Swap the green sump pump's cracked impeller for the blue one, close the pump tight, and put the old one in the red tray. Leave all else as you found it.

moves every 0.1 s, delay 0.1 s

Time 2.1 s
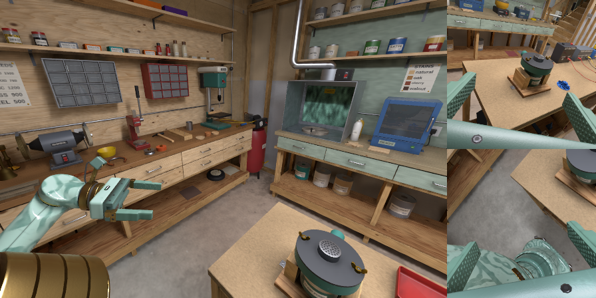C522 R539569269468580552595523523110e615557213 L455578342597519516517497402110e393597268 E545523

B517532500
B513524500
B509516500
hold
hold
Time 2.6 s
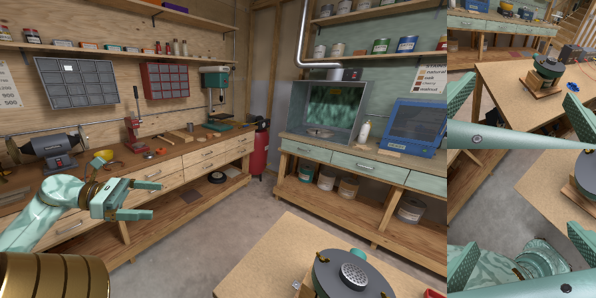C522 R539569269468580551595523523110e615557213 L455578342597519516517497402110e392597268 E545523

hold
hold
hold
hold
hold
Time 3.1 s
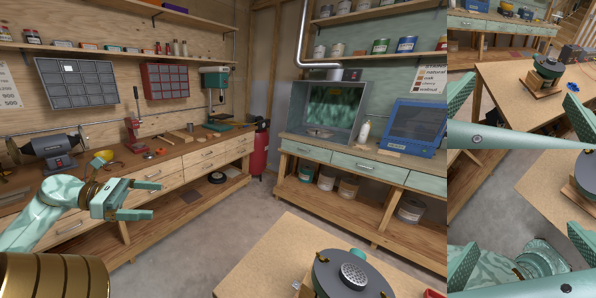C522 R539569269468580552595523523110e615557214 L455578342597519516517497402110e392597268 E545523

hold
hold
hold
E495503
E475513
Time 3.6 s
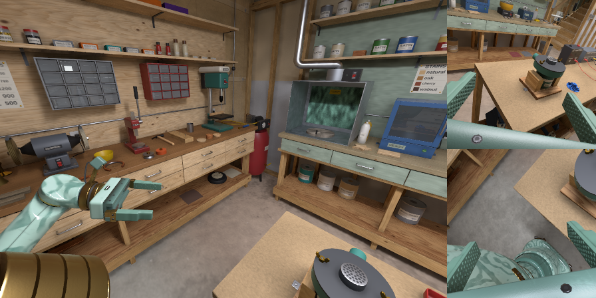C522 R538569269468580552595523523110e615557214 L455578342597519517518497402110e392597268 E545523

E444529
E408547
E380562
E365570
E367569
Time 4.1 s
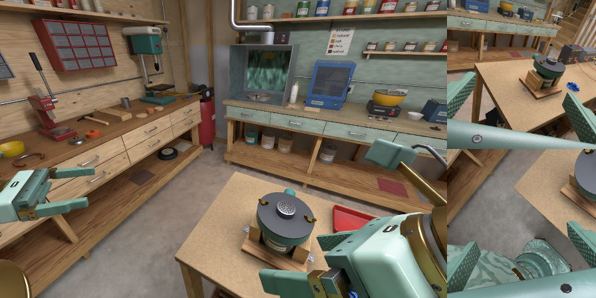C538 R512562283447580529570523567110e605551275 L402571305575519563565497424110e386590209 E515538

E384560
E416543
hold
hold
hold
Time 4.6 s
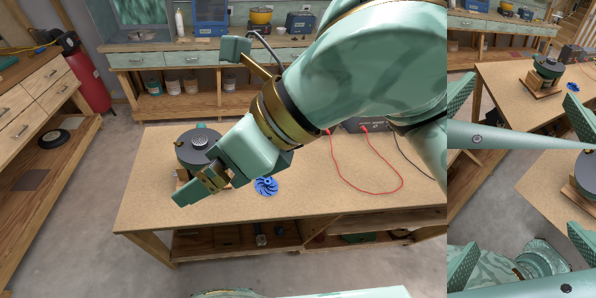C548 R491558285440580508542523588110e582547310 L381567267549519585587497451110e399586172 E494549

hold
hold
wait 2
R506505508501502499495 L506503507499500500500
R513511517501505498486 L513508517498499501500
R521517529502509498500 L521513528496498501500
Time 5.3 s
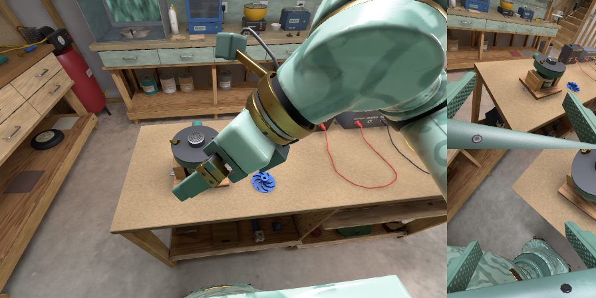C549 R493560289441580510545522587096e585548310 L383569270547520586588496452110e400587172 E494549

R527522537503511497490 L526516535494498501500
R530526543503513496500 L529518539493498502500
R531527544503513496490 L530519541494498502500
R532527544503514496500 L531520541494497502500
R533526544503514496490 L532520541493497502500
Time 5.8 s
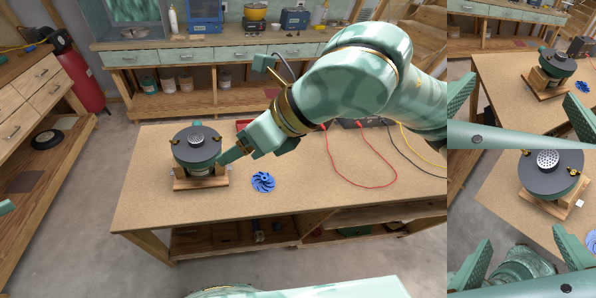C549 R507573310450583526564515576076e602553300 L397578290544530585590493456110e393588179 E494549

R532526544504513495500 L533519540493497502500
R532526544504513495490 L533518539493497502500
R532526544504514496500 L534516539493497502500
R532526543503514496491 L535515537493497502496e478499548
R531525541503513496500 L534513533491497503500
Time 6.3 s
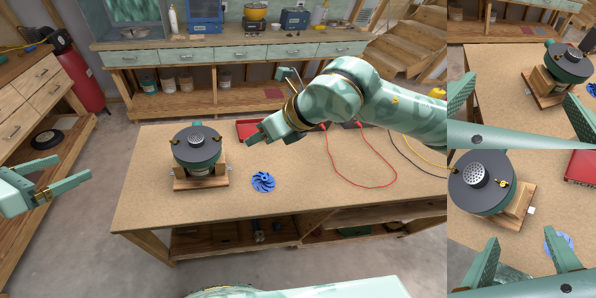C549 R524587333464584541580506559047e611557292 L415587311539541582592491461106e380587198 E494549

R528523538503512496497 L530511528489496503491
R521517528502509497500 L524510522486495504500
R513510518502506499500 L519509517483493504491
R506504509 L516507514482493504500
L517506513482493504492
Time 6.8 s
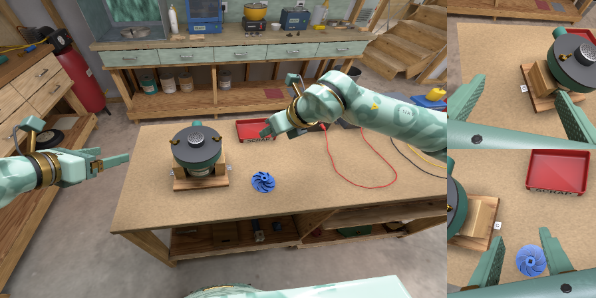C549 R533595345474584548588501548044e613559290 L428592322529563572595487473088e373583227 E494549

R500499500 L518506512482493505500
L519505512483493505491
L519504512483494504500e514487555
L520504512482494504491e515481554
L520503511482493504500e517477551
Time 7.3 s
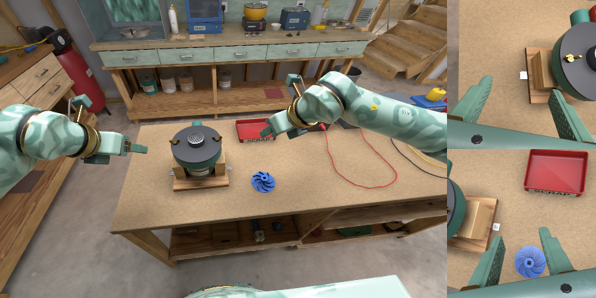C549 R533595346474584548588500548044e613559290 L438596329517585551599488488062e379577256 E494549

L521503510483493504492e520476547
L521502510483494504500e522474543
L521501510483494504491e525474540
L521500510483493504500e528473538
L521501509483493504493e530474534
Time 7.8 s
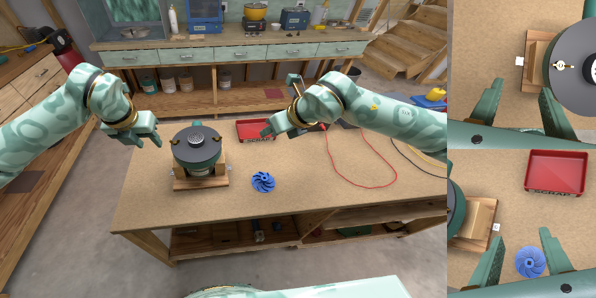C549 R533595346474584548588500548044e613559290 L449597335506597523600493503045e391564279 E494549

L520500509484494504500e530475529
L518500508486495503500e528478524
L513500505490496502500e521484516
L508499503494497501500e513489509
L504498501
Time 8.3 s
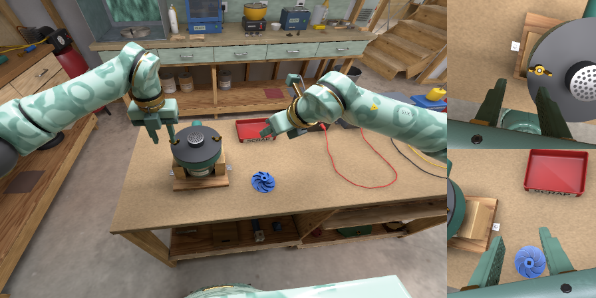C549 R533595346473584548588500548044e613559290 L457598338500600500599500512038e404554290 E494549

L501499499499500500497
hold
hold
L500500500
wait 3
L502506500501501500500
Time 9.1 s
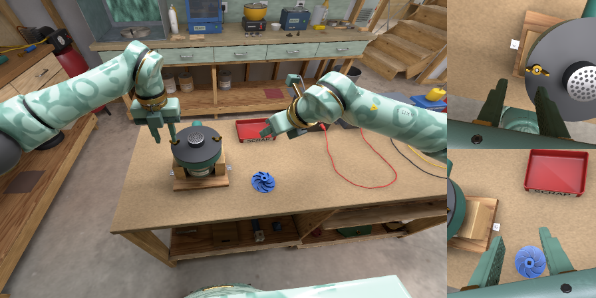C549 R533595346473584548588500548044e613559290 L457598338500600500599500512035e404554290 E494549

L504512501e501501500
L503515501
L501512501
L502508504
L503502509
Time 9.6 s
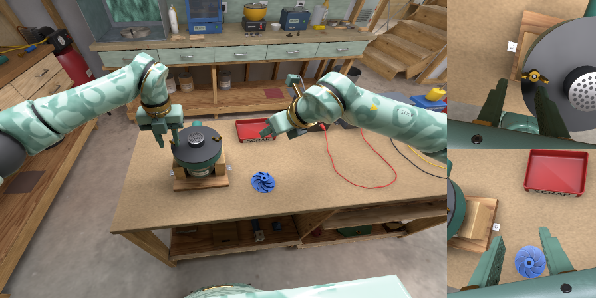C549 R533595346473584548588500548044e613559290 L458604339500600500599500511035e405556290 E494549

L502499514
L500499517
L498499520
L494499517
L484499507
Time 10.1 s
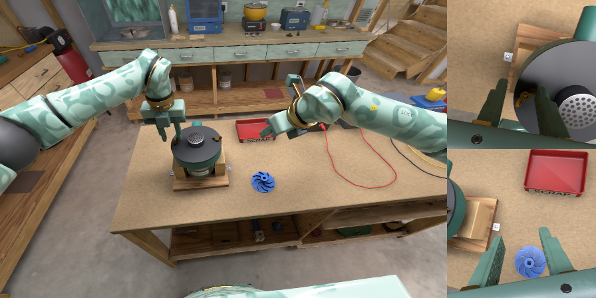C549 R533595346473584548588501548044e613559290 L458604347500600500599500511035e410554293 E494549

L474499497
L480499479
L495500466
L515500473
L526499492
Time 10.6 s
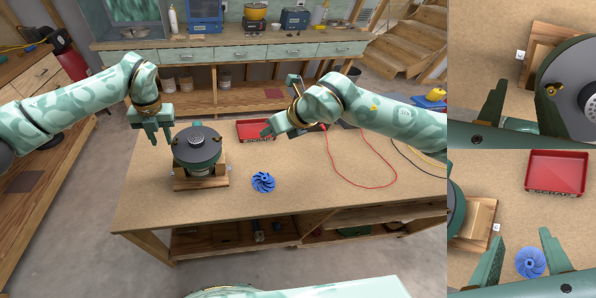C549 R533595346474584548588500548044e613559290 L454604339500600501599500511035e402555288 E494549

L520499518
L506499532
L486498526
L474499507
L479500481e474506487
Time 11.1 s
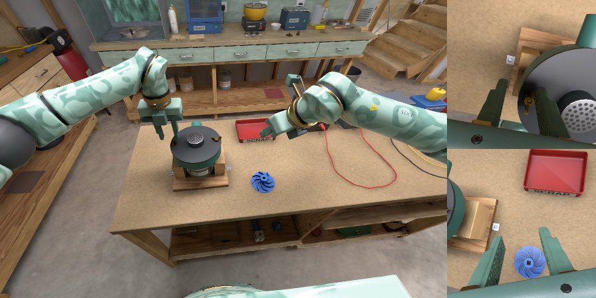C549 R533595345473584548588501548044e613559289 L453604347500600500599500511035e407553291 E494549

L494500465e475509486
L515500473
L527499492
L520499519
L505499533
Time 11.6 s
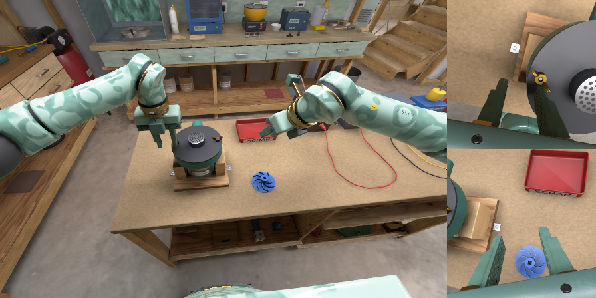C549 R533595346474584548588500548044e613559290 L458603341500600500599500511035e406555291 E494549

L485499526
L473499507
L479499482
L494499466
L515499473
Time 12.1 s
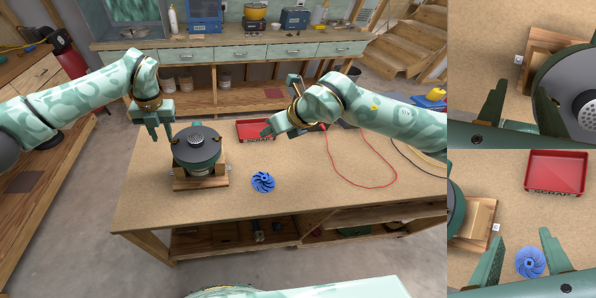C549 R533595346473584548588500548044e613559290 L453603339500600501599500511035e402554288 E494549

L526499493
L520499518
L506499532
L486499527e508498504
L474500507e487502494
